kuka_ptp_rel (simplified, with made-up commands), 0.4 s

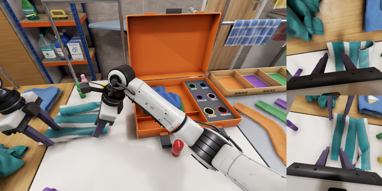R joints 52 -6 -47 79 -128 94 -32, 460 145 831, -2 46 -89, 100 3 0, 42. L joints 47 59 -41 101 82 -97 -56, 449 309 826, 1 -21 -98, 100 2 0, 55. Torso joints 292. Base. Head -5 42. Camera 153 -7 1267, 74 -7 -67, -9 -100 0

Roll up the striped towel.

R: PTP_REL {A1 -0.74, A2 0.31, A3 -0.58, A4 -0.38, A5 -0.26, A6 -1.12, A7 -0.53}
L: PTP_REL {A1 -0.81, A2 -0.05, A3 -0.26, A4 -0.22, A5 -0.54, A6 0.94, A7 -0.37}
